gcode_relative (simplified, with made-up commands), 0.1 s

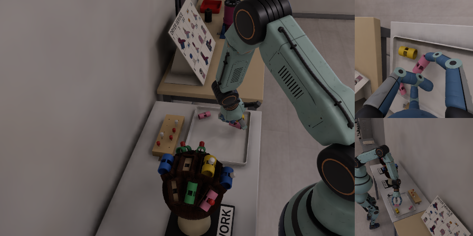R 250 -477 27, -18 -47 -86, 35 79 -51, 52, tips 0 29 102, 32 18 146, -31 20 147. Base. Camera 223 491 867, 21 -73 -65, -97 -23 -5

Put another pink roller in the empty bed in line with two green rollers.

G91 G1 X1.8 Y4.4 Z12.4 A1.5 B-2.2 C-1.0 S36.3
